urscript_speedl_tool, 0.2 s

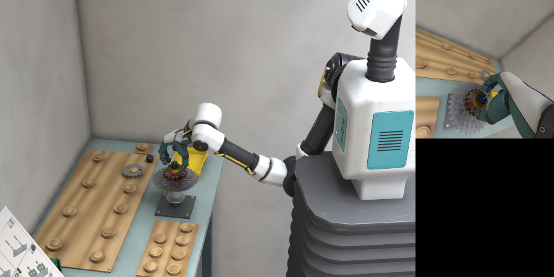R -97 1054 1585, -3 100 3, -77 -5 63, 49, tips 15 15 124, 23 79 125, 6 79 125, -10 40 66, -21 39 59. Base. Camera 1208, 0 52 85, 100 0 0

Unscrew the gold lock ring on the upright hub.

speedl(in_tool([-0.001, -0.002, 0.005, 0.00, 0.00, 0.00]), a=5)
rq_move(126)
set_thumb([0.000, 0.000, 0.000])
set_index([0.000, 0.000, 0.000])
set_middle([0.000, 0.000, 0.000])
set_ring([0.000, 0.000, 0.000])
set_little([0.000, 0.000, 0.000])
set_base([0.000, 0.000, 0.00])
